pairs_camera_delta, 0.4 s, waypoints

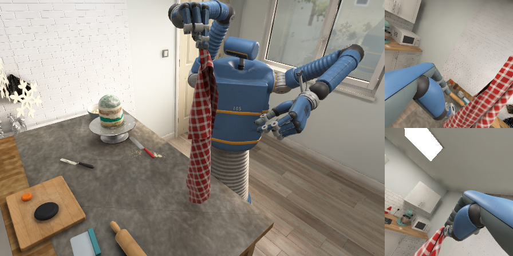R 39 -299 870, 18 94 -30, 22 -34 -92, 0, tips 26 59 199, 31 82 200, 11 72 101, -18 69 90. L 289 -11 1012, -89 37 28, 6 -50 86, 19, tips 26 -43 198, 28 -106 200, 11 -70 120, -18 -65 106. Camera 960, 5 -86 -50

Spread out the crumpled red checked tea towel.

R: position x=+0 y=+0 z=+0 thumb thumb_x=+3 thumb_y=+29 thumb_z=-10 index index_x=+4 index_y=-25 index_z=-10 middle middle_x=+0 middle_y=-1 middle_z=+1 ring ring_x=+0 ring_y=+0 ring_z=+0 | L: position x=+0 y=+0 z=+0 grip=+1 thumb thumb_x=+0 thumb_y=-1 thumb_z=-1 index index_x=+0 index_y=-1 index_z=+0 middle middle_x=+0 middle_y=+0 middle_z=-1 ring ring_x=+0 ring_y=+0 ring_z=+0
